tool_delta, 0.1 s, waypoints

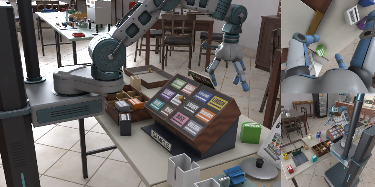R 338 387 1113, -1 100 0, 94 1 33, 77, tips 0 -48 158, 124 0 138, 0 48 158, -124 0 138. Base. Camera 594, 0 37 93, 100 -1 0

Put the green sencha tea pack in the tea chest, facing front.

R422529535499499532499t500500500i500500500m500500500r500500500 B500500500
